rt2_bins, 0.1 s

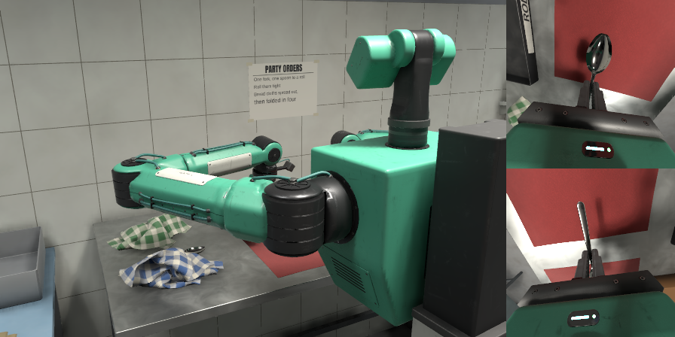R 450 -197 80, -1 0 -100, 100 -7 -1, 7. L 504 62 91, 12 -1 -99, -99 6 -13, 6. Base. Camera -508 642 567, 85 -46 -27, -48 -87 -3

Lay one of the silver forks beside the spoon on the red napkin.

0 120 127 127 128 128 128 246 115 119 126 129 129 127 244 128 128 128
